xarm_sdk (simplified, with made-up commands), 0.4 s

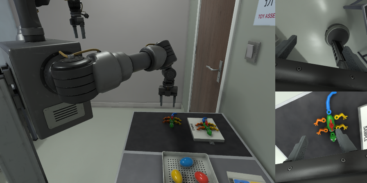R 654 -114 117, 0 1 -100, 56 -83 0, 67. L 409 469 532, 0 0 -100, 0 -100 0, 110. Base. Camera -70 -653 590, 61 69 -39, 74 -67 -4
right.set_servo_cartesian([653.7, -114.2, 116.9, -179.9, -0.4, 33.8])
right.set_gripper_position(516)
left.set_servo_cartesian([408.9, 469.4, 531.6, 180.0, 0.0, 0.0])
left.set_gripper_position(850)
base.move(0.0, 0.0, 0.0)

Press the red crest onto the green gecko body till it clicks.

right.set_servo_cartesian([646.1, -90.4, 131.8, -179.9, -0.1, 33.8])
right.set_gripper_position(850)
left.set_servo_cartesian([409.0, 469.5, 531.5, 180.0, 0.0, 0.0])
base.move(0.1, 0.0, 0.0)
